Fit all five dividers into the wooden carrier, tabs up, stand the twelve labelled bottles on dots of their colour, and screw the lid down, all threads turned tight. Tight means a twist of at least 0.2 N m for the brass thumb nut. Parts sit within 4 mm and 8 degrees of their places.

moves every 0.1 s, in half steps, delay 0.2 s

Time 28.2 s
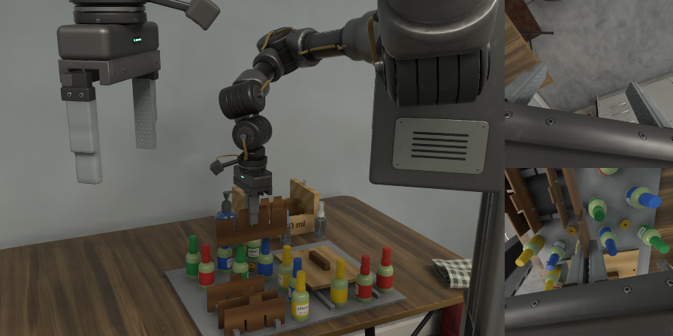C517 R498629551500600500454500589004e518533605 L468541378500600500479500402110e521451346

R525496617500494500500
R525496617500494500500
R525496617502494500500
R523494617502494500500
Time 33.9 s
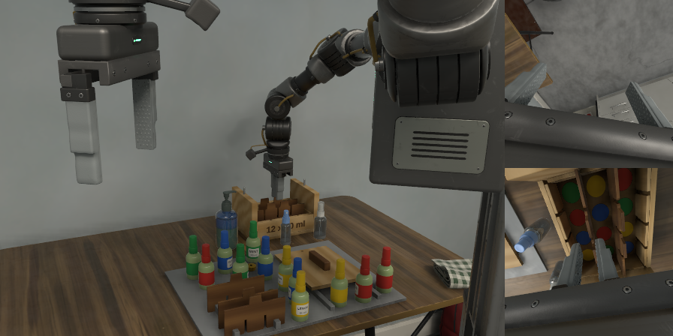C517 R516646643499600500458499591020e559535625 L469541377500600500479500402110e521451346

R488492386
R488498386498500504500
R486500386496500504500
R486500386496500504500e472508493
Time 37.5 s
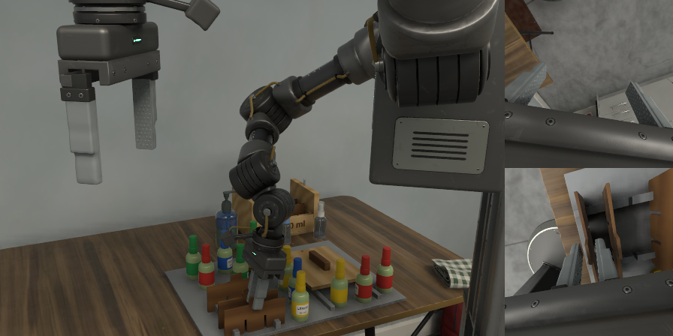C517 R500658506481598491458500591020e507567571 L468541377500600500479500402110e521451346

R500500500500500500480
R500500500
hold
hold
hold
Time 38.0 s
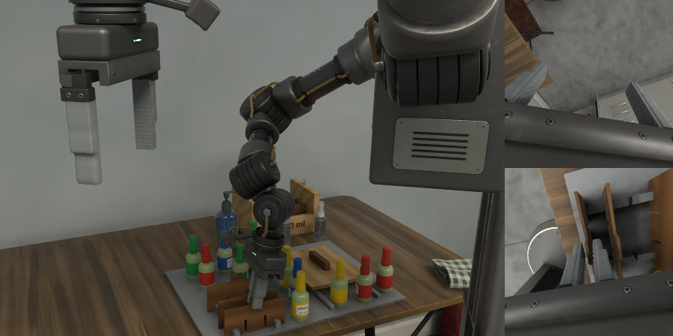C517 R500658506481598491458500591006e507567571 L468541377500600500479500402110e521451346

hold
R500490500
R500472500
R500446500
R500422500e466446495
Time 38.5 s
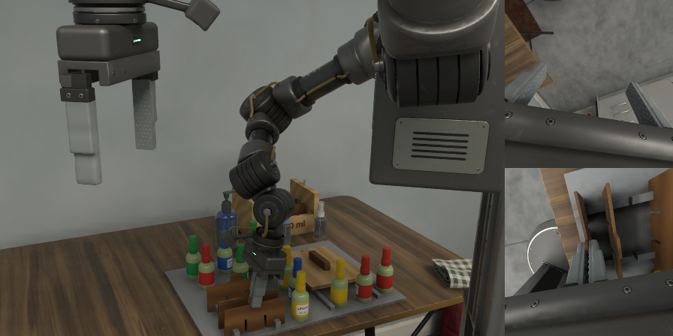C517 R500657506481598491458500591003e506566571 L468541377500600500479500402110e521451346

R500404500e455426488
R500394500e441392474
R500390508500502500500e439362476
R501392524502508500500
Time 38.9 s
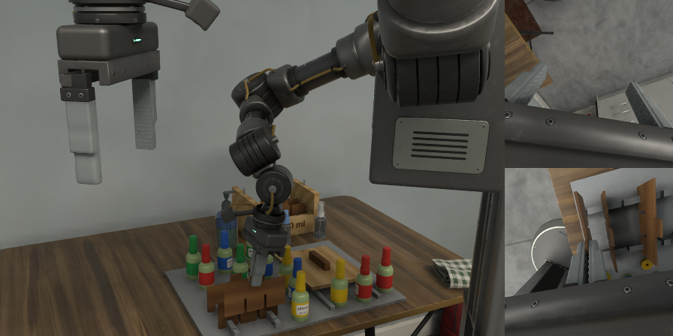C517 R500642506481598491458500591003e501556570 L468541377500600500479500402110e521451346

R502402548502516498500
R503420574500522498500
R502444596500530500500
R502470610500534500500
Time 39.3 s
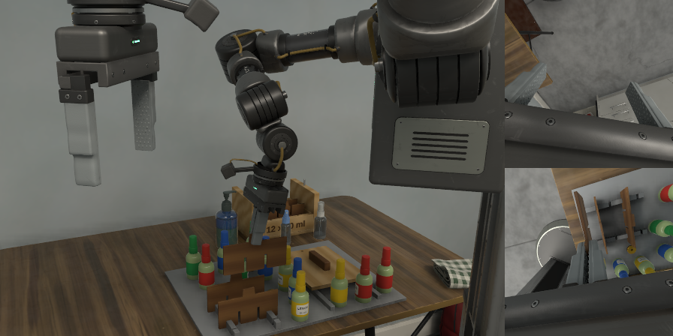C517 R500620511480598492463500593003e492531569 L468541377500600500479500402110e521451346

R502488614500536498500
R505496616500536498500
R503500616502536500500
R502500614502536500500
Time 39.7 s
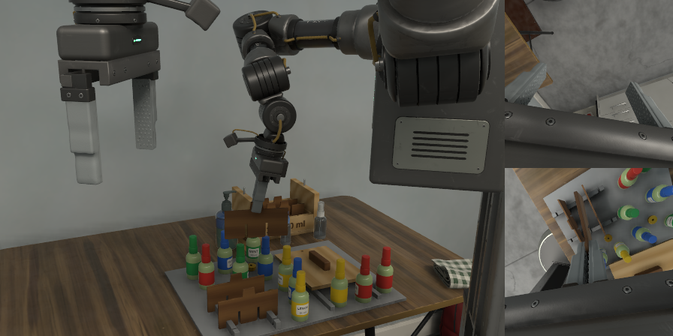C517 R500613532480598496485501599003e503523590 L468541377500600500479500402110e521451346

R504500614500538500500
R505500616500538500500
R505500616502536502500
R502500614502536502500
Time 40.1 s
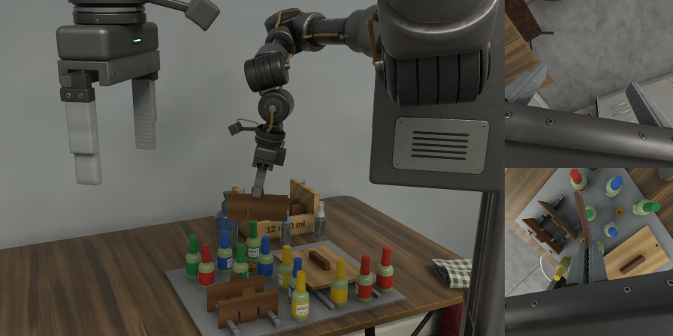C517 R501612556480598502512501599003e523522610 L468541377500600500479500402110e521451346

R502500612500536500500e592486544
R502500614500536500500
R502500612500536500500
R504500614502538500500
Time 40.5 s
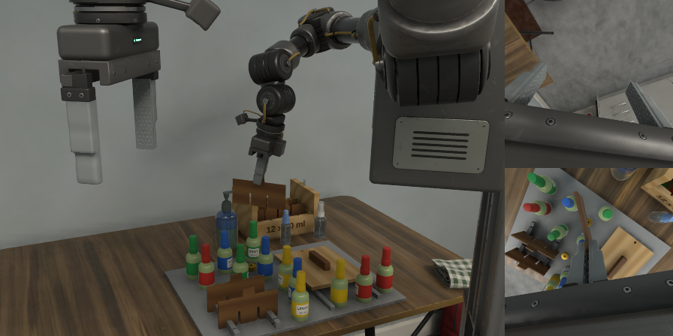C517 R501613580481598507537500593003e545521622 L469541377500600500479500402110e521451346

R505500616502538500500
R505500616502536500500
R504500614500536500500
R504500614500536500500
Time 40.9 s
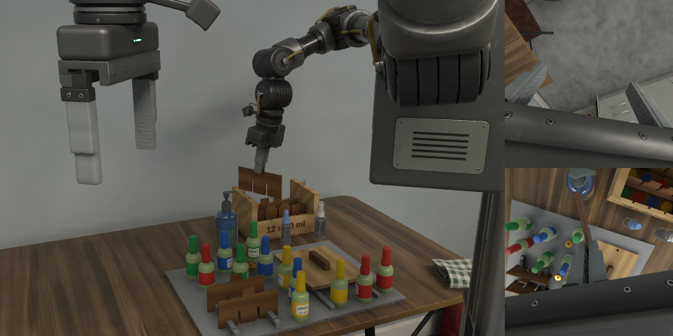C517 R502613604484598512560500580003e559520626 L469541377500600500479500402110e521451346

R504502612502538500500e514494503
R504508612502538500500
R502524604502534500500
R504546592502528500500
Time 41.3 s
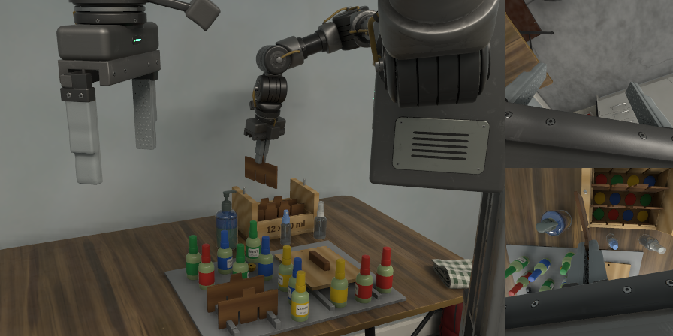C517 R503613627488598516579500561003e566520627 L469541377500600500479500402110e521451346

R503556568502520500500
R501554536502512502500
R498540510
R500520500
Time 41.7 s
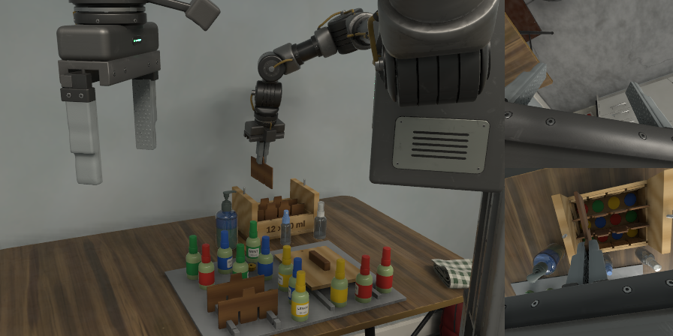C517 R504621647492598518590500543003e562523627 L468541377500600500479500402110e521451346

R500504498500500500500
hold
hold
R500524498
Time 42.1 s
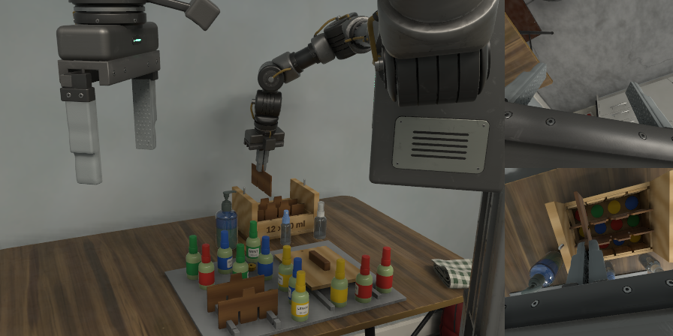C517 R504626648491598519591500541003e561525626 L468541377500600500479500402110e521451346

R502548498500498498500
R504562498
R502560500
R500546500
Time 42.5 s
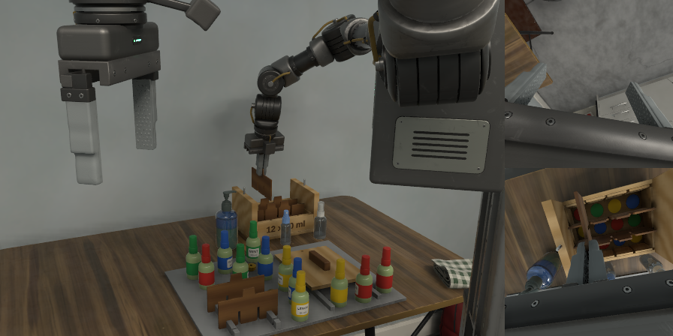C517 R504631648492598519591500542003e559527626 L469541377500600500479500402110e521451346

R500532500
R500522498
R500518498
R500512500
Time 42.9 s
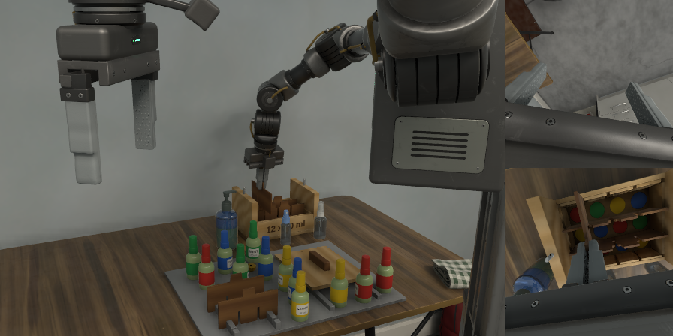C517 R504641648492598519591499542003e555533624 L468541377500600500479500402110e521451346

hold
R500500500
hold
hold
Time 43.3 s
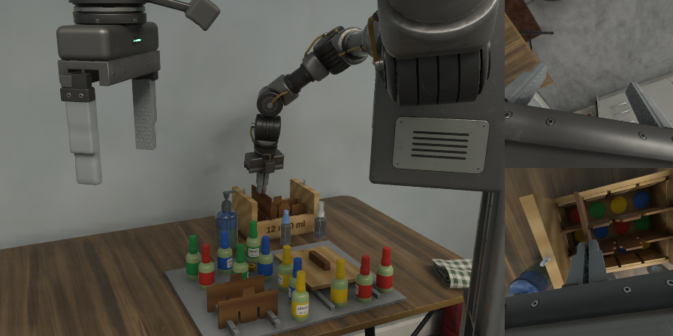C517 R504644648492598519591499542003e554534624 L468541377500600500479500402110e521451346

R500502500
R500506500
R500510498
R500510500
R500510500e492502498
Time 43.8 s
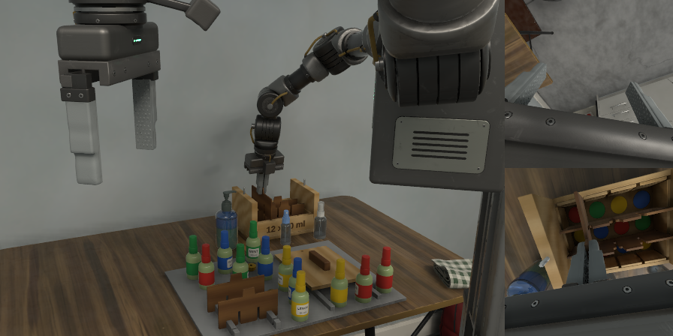C517 R504645648492598519591499542003e554535623 L468541377500600500479500402110e521451346

R502510500e492502498
R502510500e494504498
R500510500
R500512500
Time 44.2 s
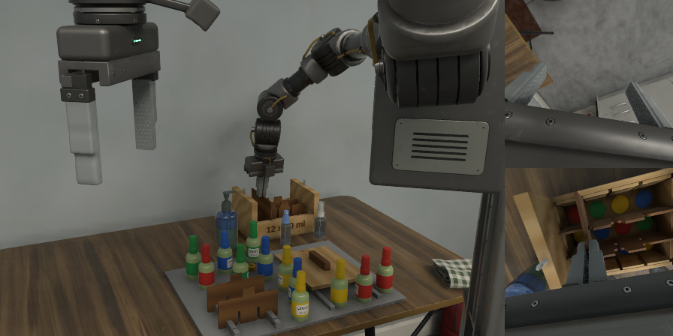C517 R504647648492598519591499542003e553536623 L468541377500600500479500402110e521452346

R500512500
R500510500
R500510500
R502510500
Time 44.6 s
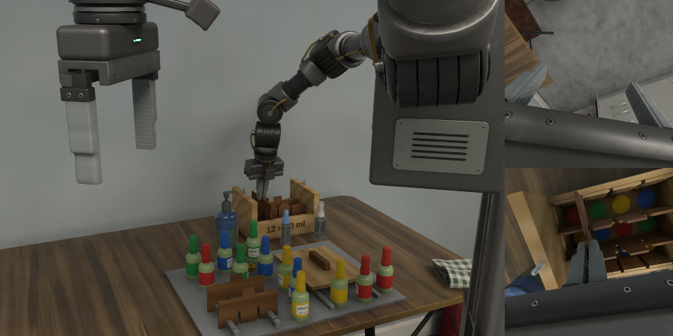C517 R504649648492598519591499542003e552537622 L468541377500600500479500402110e521451346

R502512500
R502512500
R500512500
R500510500
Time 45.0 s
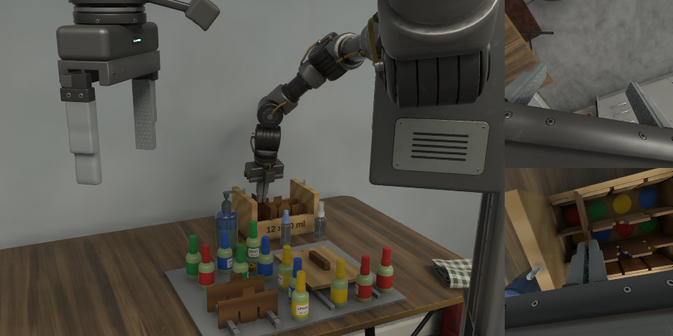C517 R504652648492598519591500542003e551538622 L468541377500600500479500402110e521451346

R500510498
R500510498
R500510500
R500510500
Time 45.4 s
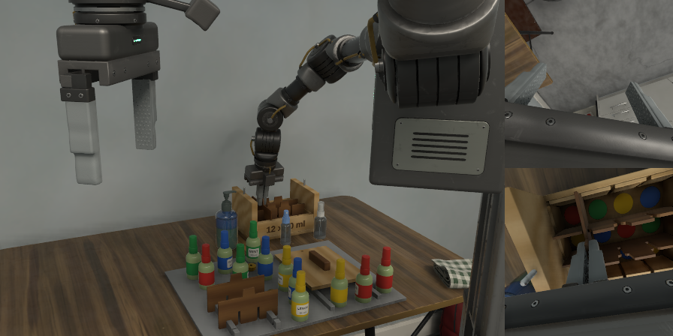C517 R504654648492598519591499542003e550540621 L468541377500600500479500402110e521451346

R502510500
R502510500
R500510500
R500510500
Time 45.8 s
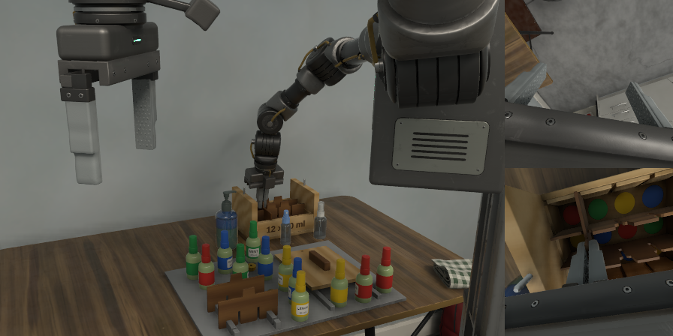C517 R504656648492598519591500542003e549542620 L468541377500600500479500402110e521451346

R500506500
R500500500
hold
hold
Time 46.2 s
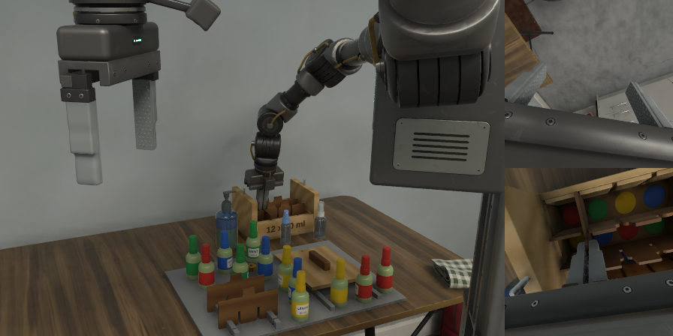C517 R504657648492598519591500542003e549543620 L469541377500600500479500402110e521451346

hold
hold
hold
R500500500500500500517
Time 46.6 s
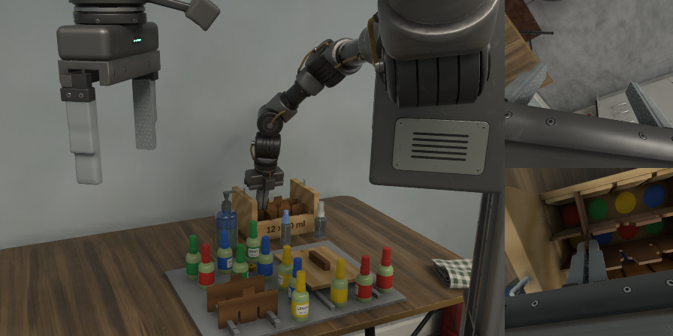C517 R504657648492598519591500542003e549543620 L469541377500600500479500402110e521452346

hold
hold
hold
hold
hold
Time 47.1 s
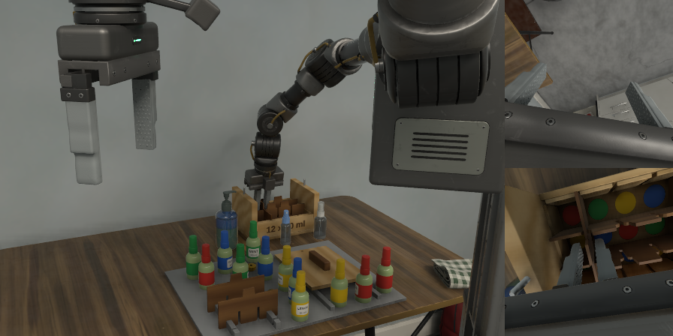C517 R504657648492598519591500542020e549543620 L468541377500600500479500402110e521451346

R500490500
R500470500
R500446494500498500500
R497426478500492500500
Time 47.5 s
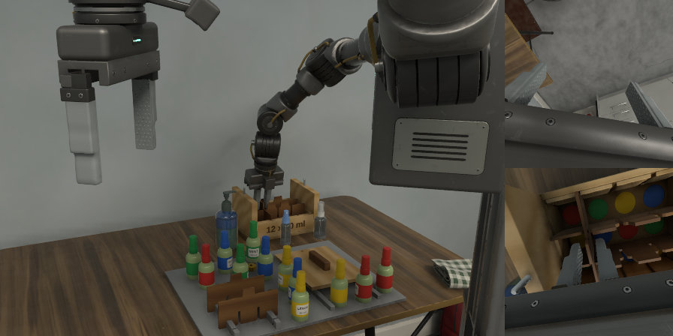C517 R504656648492598519591499542020e549542620 L468541377500600500479500402110e521451346

R494424454498482500500
R489442424498470500500
R486466402500462500500
R484484393500458500500
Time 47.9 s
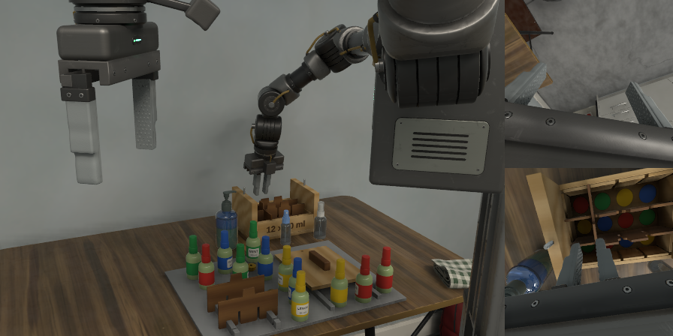C517 R503642641490598518587500550020e555533624 L469541377500600500479500402110e521451346

R484494393500458500500e484494497
R486500392498458500500
R486500392498460500500
R486502394498460500500
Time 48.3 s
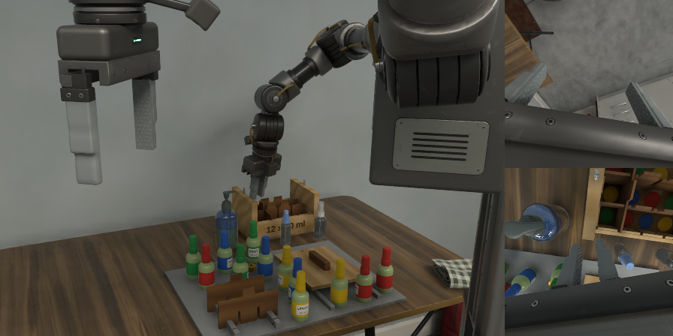C517 R500638619485598515568500573020e556530625 L468541377500600500479500402110e521451346

R486500392500458500500
R486500392500458500500e449506482
R486500392500460500500
R484500393498460500500
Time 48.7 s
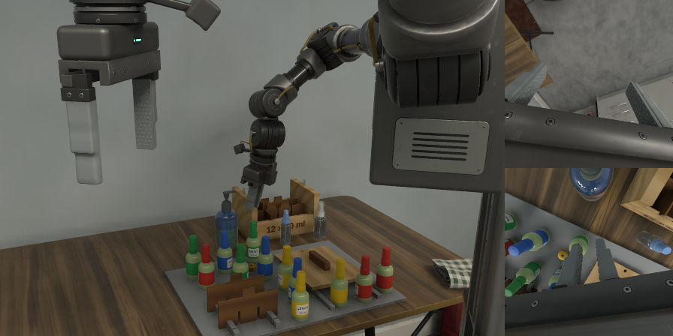C517 R497638597481598509544500590020e549532623 L469541377500600500479500402110e521451346

R486500390498458500500
R486498394500458500500
R486498392500460500500
R486500392500460500500e426512451
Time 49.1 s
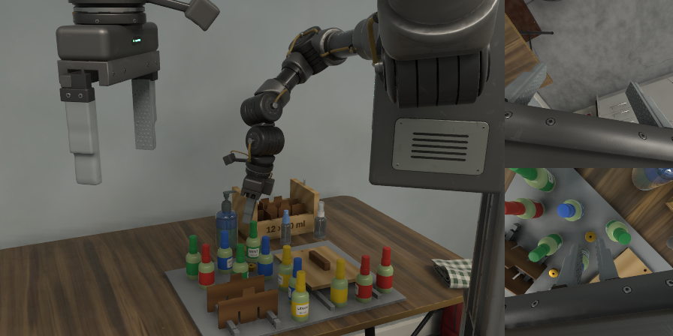C517 R494638575479598503516500599020e537534617 L468541377500600500479500402110e521451346

R488502390498458500500e426510445
R486502392498458500500
R488508392500460500500
R488522396500460500500
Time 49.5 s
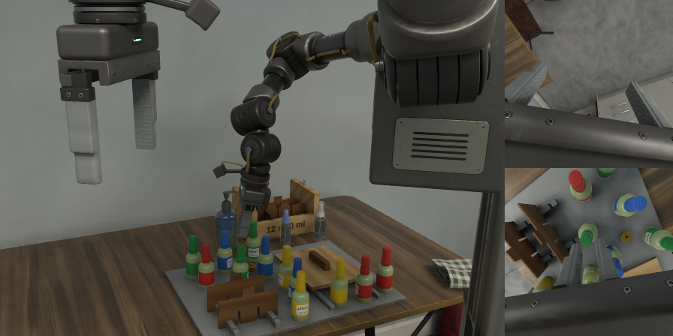C517 R491639552479598497486500599020e523537607 L468541377500600500479500402110e521451346

R491536410500466500500
R494544442500478500500
R497540472498490500500
R500524492498496500500
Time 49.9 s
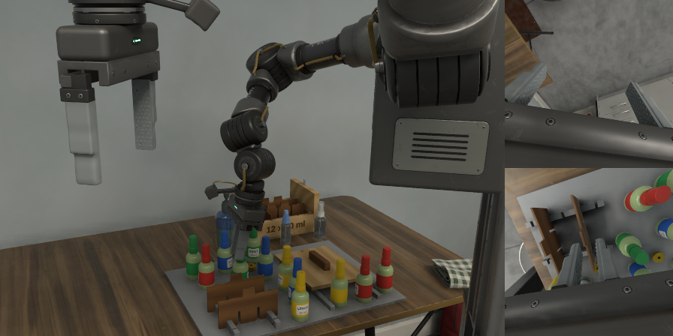C517 R489644532481598492461500592020e510543593 L468541377500600500479500402110e521451346

hold
hold
hold
R498520500
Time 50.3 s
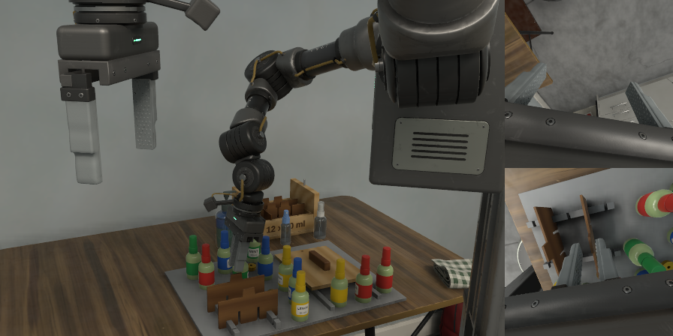C517 R489648531481598491458500591020e509548590 L469541377500600500479500402110e521451346

R498540502
R500548504
R500538502e502520490
R500522500
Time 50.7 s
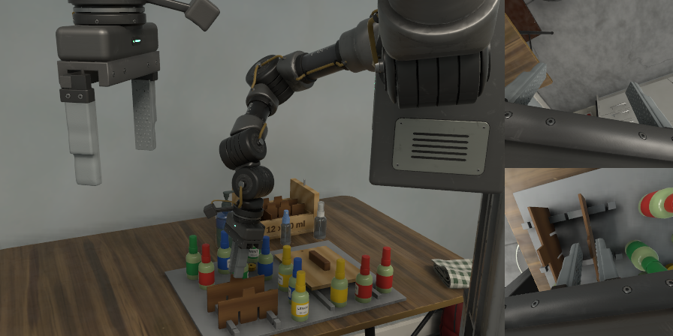C517 R489653531481598491458500591020e510550590 L468541377500600500479500402110e521451346

hold
hold
hold
hold
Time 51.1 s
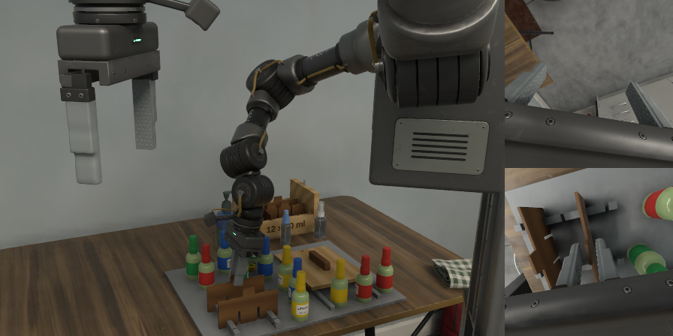C517 R489657531481598491458500591020e510553589 L468541377500600500479500402110e521452346

R500500502502500500480
hold
hold
hold
hold
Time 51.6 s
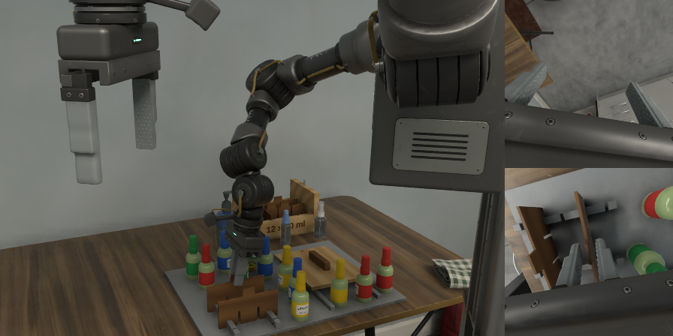C517 R489657531481598492458500591020e510553588 L468541377500600500479500402110e521452346

hold
R500490500
R500472500
R500446500
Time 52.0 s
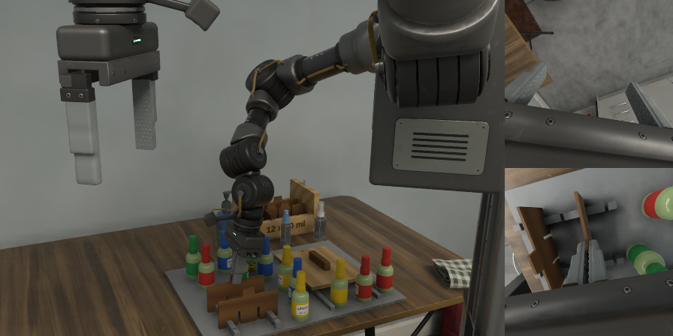C517 R489657531481598492458500591003e510553588 L468541377500600500479500402110e521452346

R500420500
R502404502500502500500
R502400506
R507412528500510500500
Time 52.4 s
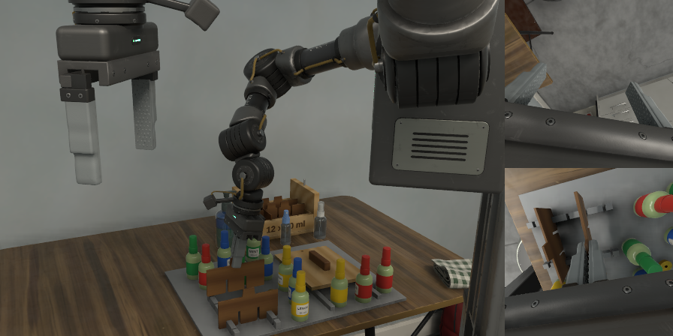C517 R489644531481598492458500591003e508547590 L468541377500600500479500402110e521452346

R516428559500522498500e526434549
R525452587500532498500e553452568
R530472603500536500500e571464575
R532486611500538500500
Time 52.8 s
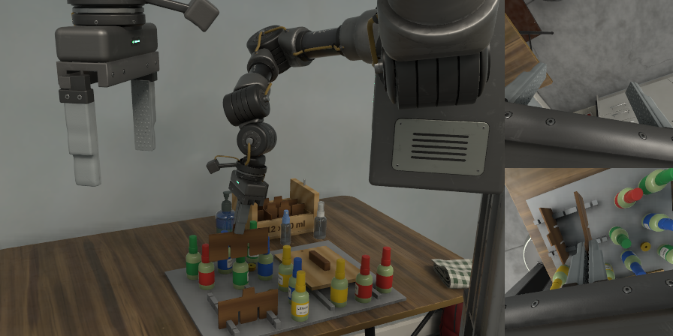C517 R491627539480598493468500595003e510533597 L468541377500600500479500402110e521452346

R532492613500538500500
R532496611500540500500
R532496609502540500500
R532496611502540500500
